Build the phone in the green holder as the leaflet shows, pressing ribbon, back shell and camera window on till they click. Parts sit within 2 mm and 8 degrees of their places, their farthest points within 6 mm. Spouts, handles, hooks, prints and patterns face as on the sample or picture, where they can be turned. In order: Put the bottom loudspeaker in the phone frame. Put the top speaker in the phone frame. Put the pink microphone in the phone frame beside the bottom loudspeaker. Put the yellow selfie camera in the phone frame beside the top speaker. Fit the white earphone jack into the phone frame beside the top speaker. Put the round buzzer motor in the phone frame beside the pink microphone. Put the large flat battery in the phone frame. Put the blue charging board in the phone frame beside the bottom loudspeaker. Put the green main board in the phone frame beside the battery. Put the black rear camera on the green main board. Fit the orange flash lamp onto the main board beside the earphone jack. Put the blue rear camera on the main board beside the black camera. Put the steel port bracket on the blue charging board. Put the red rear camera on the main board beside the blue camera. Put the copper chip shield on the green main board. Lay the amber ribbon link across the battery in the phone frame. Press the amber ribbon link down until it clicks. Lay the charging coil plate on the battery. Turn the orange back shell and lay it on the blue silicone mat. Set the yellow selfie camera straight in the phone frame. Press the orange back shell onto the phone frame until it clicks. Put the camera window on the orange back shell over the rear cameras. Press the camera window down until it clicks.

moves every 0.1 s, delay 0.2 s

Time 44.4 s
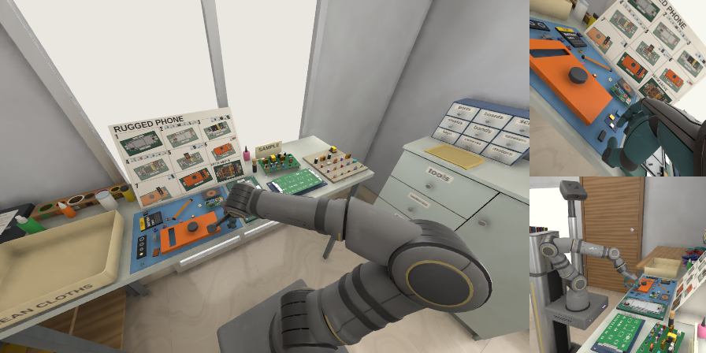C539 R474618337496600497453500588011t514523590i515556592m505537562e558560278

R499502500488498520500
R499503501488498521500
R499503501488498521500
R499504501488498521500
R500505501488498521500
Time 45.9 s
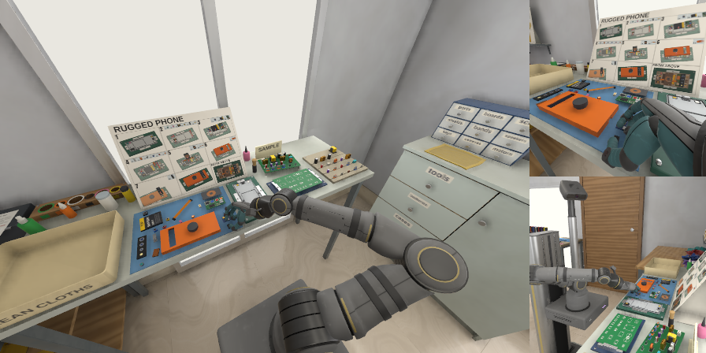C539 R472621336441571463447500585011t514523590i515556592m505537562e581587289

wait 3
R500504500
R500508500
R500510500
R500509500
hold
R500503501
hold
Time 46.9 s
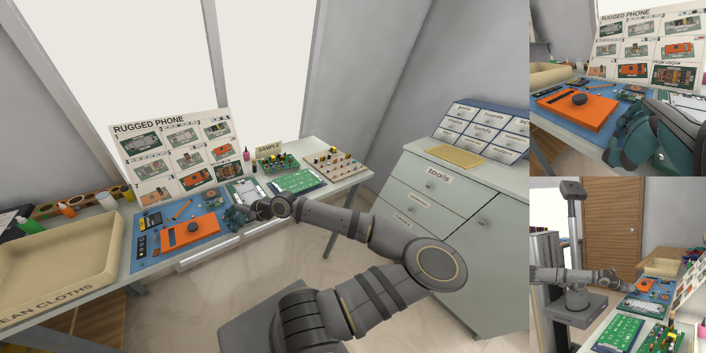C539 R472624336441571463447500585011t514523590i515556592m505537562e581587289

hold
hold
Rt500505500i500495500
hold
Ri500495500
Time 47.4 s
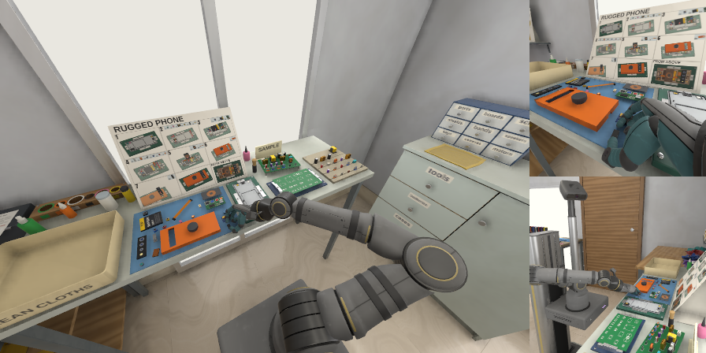C539 R472625336441571463447500585010t514523590i515555592m505537562e581587289

Ri500495500
R499501500t500498500i500499500
Rt500499499i500498499m500500499
Rm500500497
Rt501502499i501497499
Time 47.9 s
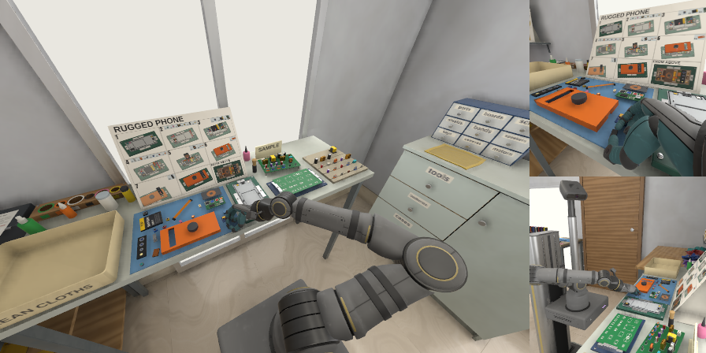C539 R472625336440571463447500585005t514526591i515550592m505537562e581587289

Rm500500497
Ri500498499
hold
Rm500500499
R500500501500500499500t500503499
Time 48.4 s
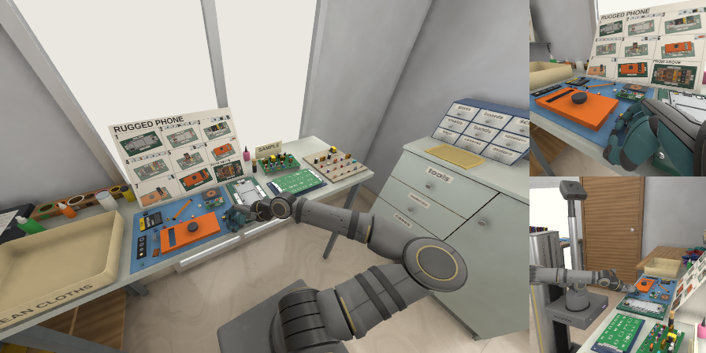C539 R472625336441571463447500585005t515525591i515550591m505537558e581587289

R499499500503500493500
R499498500507500487500
R498497499511500482500
R497497499513500480500
R497497499513500479500
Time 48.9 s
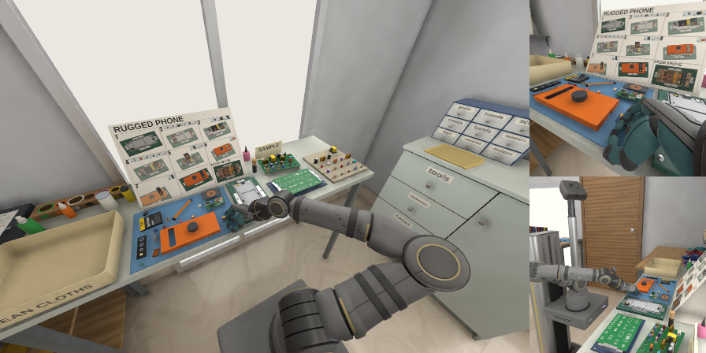C539 R472625336446577466447500585005t515525591i515550591m505537557e579584289

R497498499513500479500
R497498499513500479500
R498499499513500479500
R497499499513500480500
R497499499512500480500
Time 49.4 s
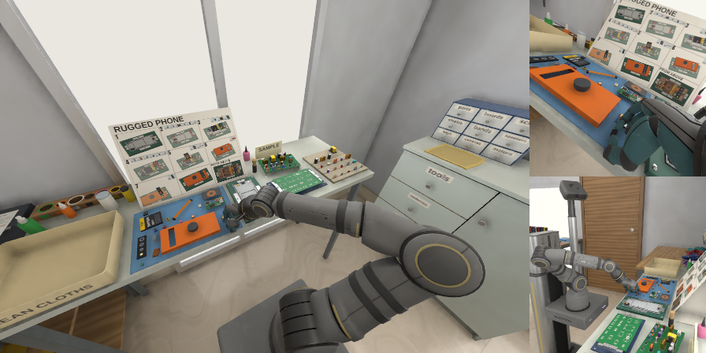C539 R472624336473595483447500585005t515525591i515550591m505537557e566566282

R497499499513500480500e473481495
R497499499513500479500e475485500
R497499499513500479500e477488505
R497500499513500479500e476489507
R497500499513500479500e475489508
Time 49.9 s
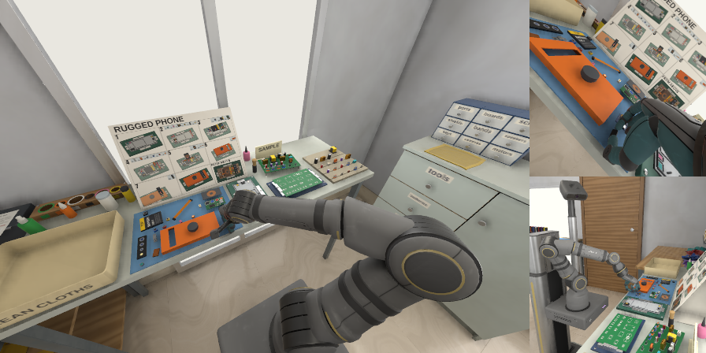C539 R472624336497600499447500585005t515525591i515550591m505537557e558560280

R497500499513500479500e473489508
R497500499513500479500e471490508
R497501499513500479500e469490507
R497501499513500479500
R498502499513500479500e465491502
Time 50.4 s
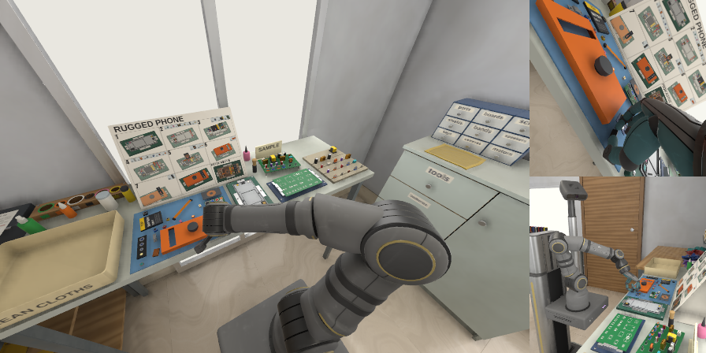C539 R472624335526595516447500585005t515525591i515550591m505537557e548555283

R498503499513500479500
R498503500512500481500e464493497
R498502500509500486500
hold
hold
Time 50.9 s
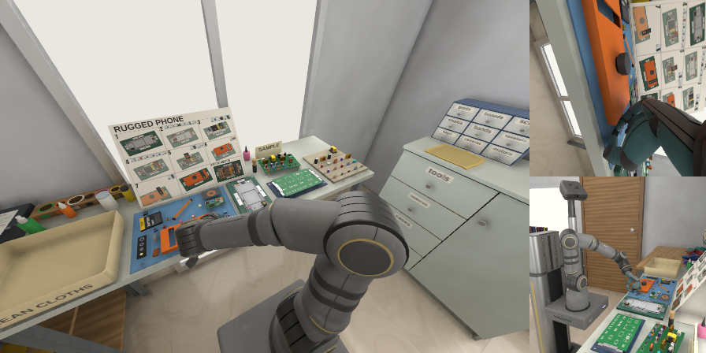C539 R472624335550581531447500585005t515525591i515550591m505537557e534552283

hold
hold
Rt499502499i500498500
Rt500501500i500499500
Rt500499500i500501500
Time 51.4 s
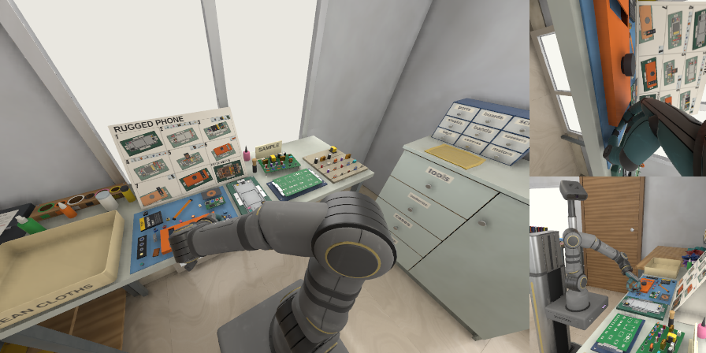C539 R471624335554577534447500585005t515525591i515550591m505537557e530551282

hold
Rt500497500i500503500
Ri499505500m500500502
Rt500499500m500500503
Rm500500504
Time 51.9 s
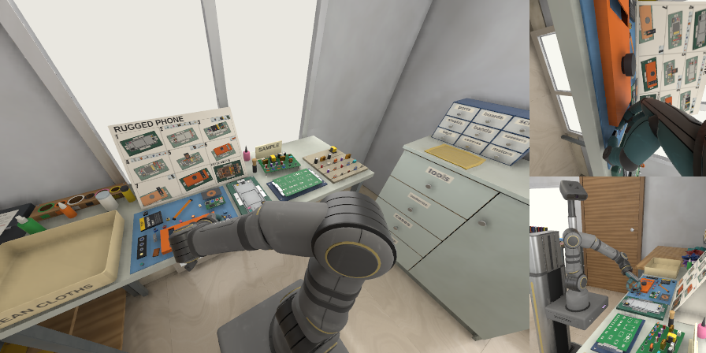C539 R471625335554577534447500585008t514524591i515552592m505537557e530551282

hold
Rm500500502
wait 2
R501496501
R501492501499500501500e508502508
R502489501496500506500e522507517
R503489501492500513500e535511523
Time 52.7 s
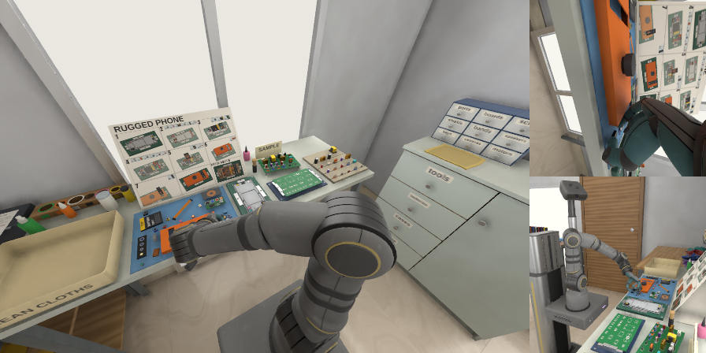C539 R472624335554577534447500585010t514523591i514555592m505537562e531551283

R504491502489500518500e544516524
R504493502487500521500
R504494503487500521500
R504495502487500521500
R504495503487500521500
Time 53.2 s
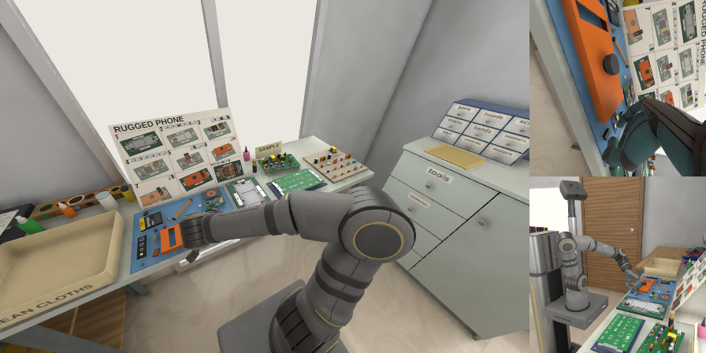C539 R472621335541588526447500585010t514523591i514555592m505537562e543555290

R504495502487500522500
R504495502486500522500
R504496502487500521500
R503498502490500515500
hold
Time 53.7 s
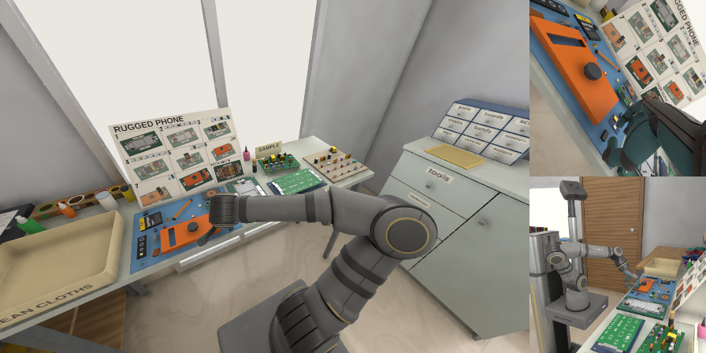C539 R472619335513599509447500585010t514523591i514555592m505537562e559565295

hold
hold
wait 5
R500499501501500498500
R500499502503500496500
R499500502506500491500
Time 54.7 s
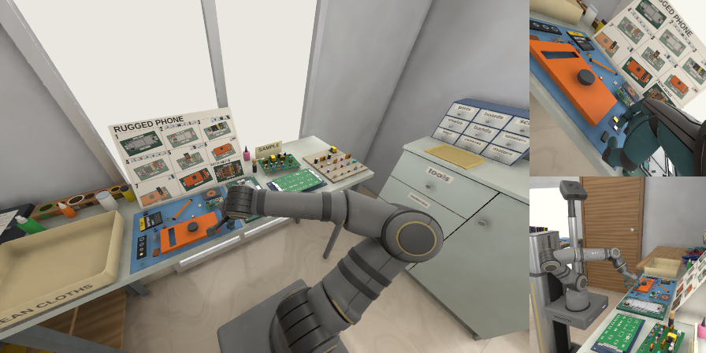C539 R473619335500600500447500585010t514523591i514555592m505537562e565570297

R499501501509499486500
R498502500511499483500
R498502500512498481500
R498503500513499481500
R498503500513499481500
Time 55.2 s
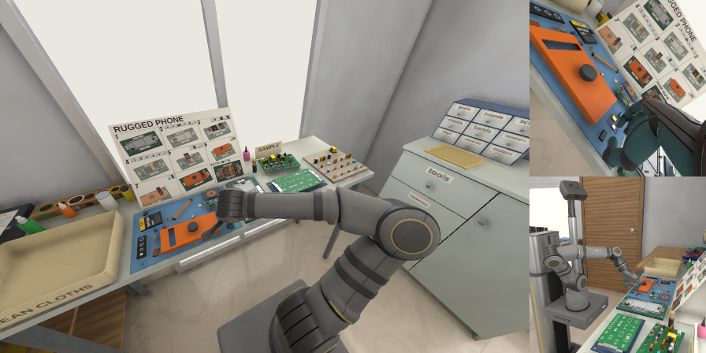C539 R473619336512599508446500584010t514523591i514555592m505537562e560566296

R498503500513499481500
R498503500512499481500
R498504500512498481500
R498504500512498481500e466487492
R498504500511499483500
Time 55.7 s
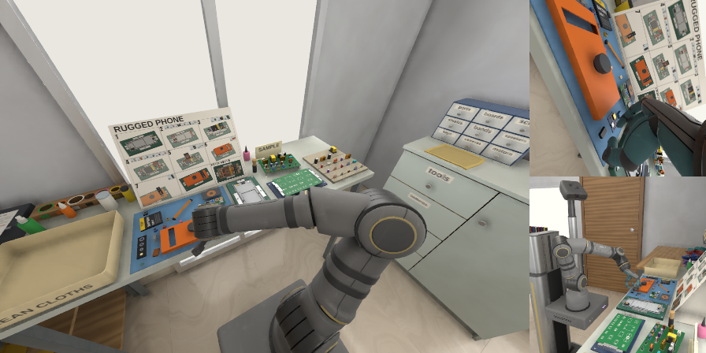C539 R473620336537590525445499583010t514523591i514555592m505537562e548558292

R499504500509499486500
R499502500
hold
R500500500501500498500
hold
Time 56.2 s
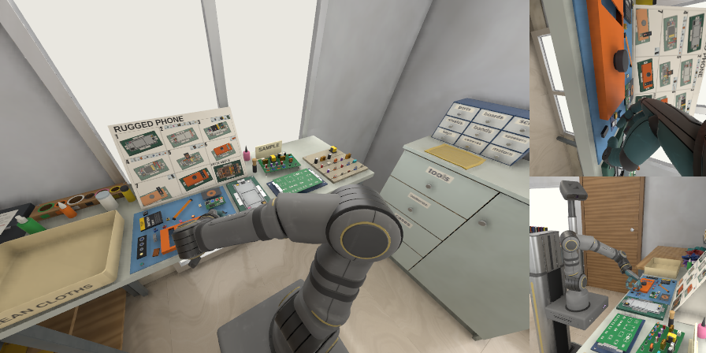C539 R473621337554575538443500582010t514523591i514555592m505537562e535553288

hold
hold
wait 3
R501505501
R502509501
R502511501
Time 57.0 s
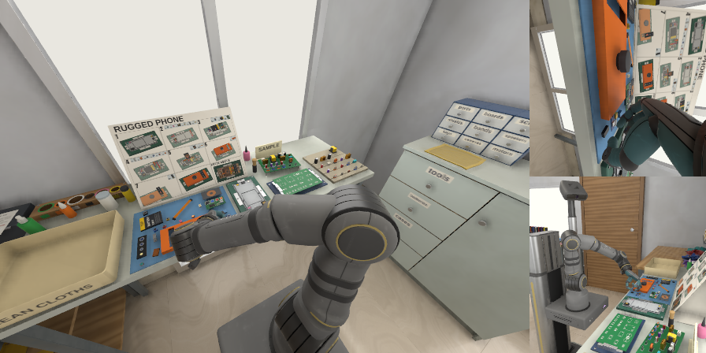C539 R473621337555574538443500582010t514523591i514555592m505537562e535553288

R501509500
R500506500
hold
R500501501
hold
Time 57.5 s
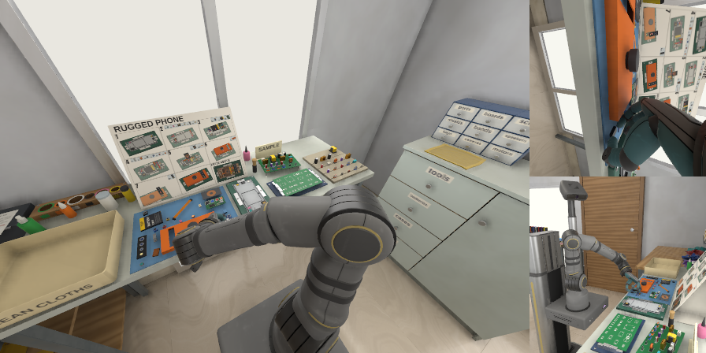C539 R473625336555574538443500582010t514523590i514555592m505537562e533552287

Rt501499500
hold
Rt501505500i501495500
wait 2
Ri500495500
Rt500498499i500499499
Rt500499499i500498499m500500499
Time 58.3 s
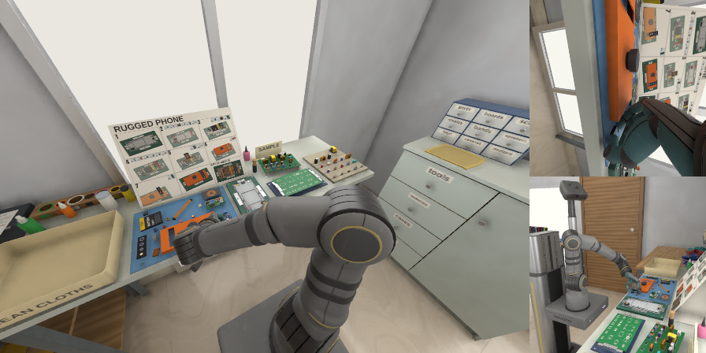C539 R473624337555574538443500582005t514527591i515552592m505537562e533552287

Rm500500497
Rt500502499i500497499
Rm500500497
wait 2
R500498500m500500499
R500496500
R500493501
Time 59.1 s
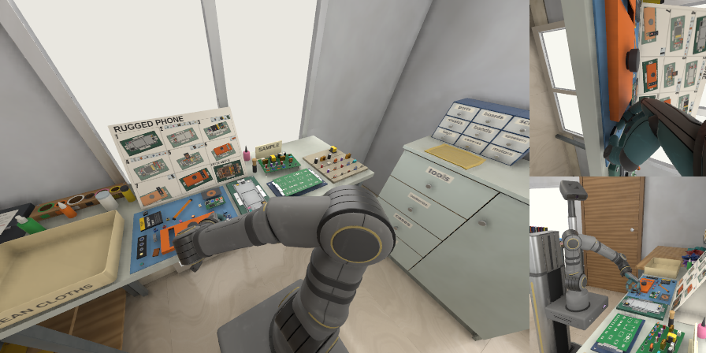C539 R473625337555574538443500582005t514526590i515550591m506537558e533552287

R501492501499500502500
R502493501496500507500
R503496501492501514500t501502500
R504499501489501518500
R504500502487501521500i500498500
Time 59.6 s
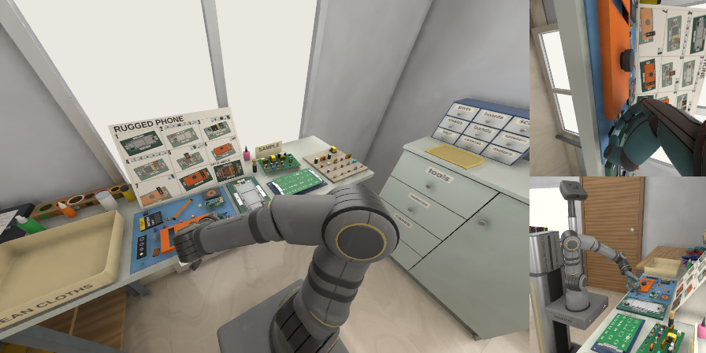C539 R473622336553577537443500582004t514526590i515550591m506537558e538554290

R504500502487501522500
R504500501487502522500t500502499
R504500501487502522500t500503499e539524508
R504500501487502522500i501497499
R504500501487501522500
